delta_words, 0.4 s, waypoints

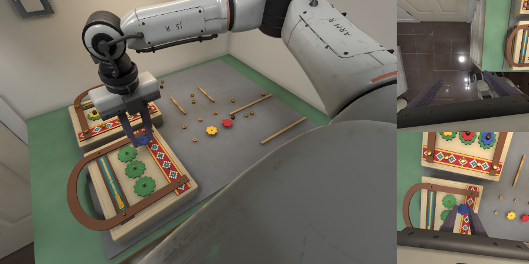R -149 385 322, 0 100 0, 82 0 58, 32. L -430 241 -44, 0 100 0, 75 0 66, 128. Base. Head -41 48. Camera 488, 0 75 67, 100 0 0

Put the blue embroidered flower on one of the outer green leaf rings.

R left 43 down 7 near 21 ccw 22 close 32 L right 0 tipaway 0 B500500500 E500500
